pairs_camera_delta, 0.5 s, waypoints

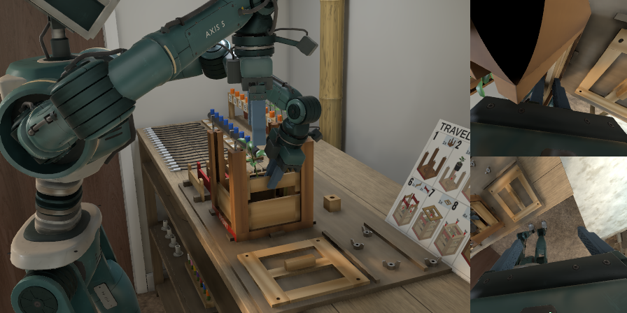R 35 -49 865, 4 94 33, 3 33 -94, 110. L 86 59 1275, -32 78 54, 31 63 -71, 17. Base. Camera 638, -4 -94 -33

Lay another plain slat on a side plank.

R: position x=+0 y=+0 z=+0 | L: position x=+1 y=+15 z=+5 rotation rx=+0.5 ry=-0.1 rz=+0.2 grip=-2 | base forward=+0 left=+0 turn_left=+0.0
